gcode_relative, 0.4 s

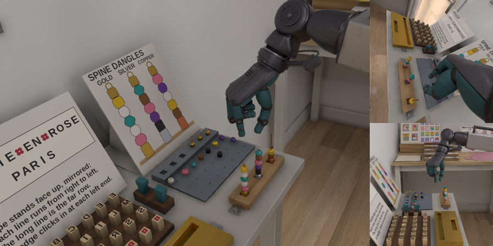R 656 244 909, -5 -1 -100, 35 94 -3, 6, tips 15 29 122, 15 64 122, 6 36 87, -9 31 78, -18 32 70. Base. Camera 186 635 1300, 76 -39 -51, -51 -85 -11

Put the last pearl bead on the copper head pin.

G91 G1 X30.5 Y71.2 Z-24.5 A-0.8 B-0.5 C14.6 S6.0
M100 (thumb) -1.0 -0.9 0.1
M100 (index) 0.0 2.4 -0.2
M100 (middle) 1.1 0.0 -0.1
